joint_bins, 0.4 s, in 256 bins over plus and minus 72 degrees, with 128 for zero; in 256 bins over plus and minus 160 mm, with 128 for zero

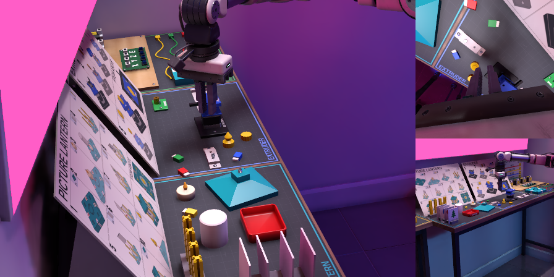R joints 34 87 -83 102 89 -98 2, 727 141 98, 0 0 -100, 91 -41 0, 13. Torso joints 588. Camera 614 1486 763, 8 -87 -48, -100 -5 -7

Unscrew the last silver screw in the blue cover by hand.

137 129 130 129 129 126 200 29 125
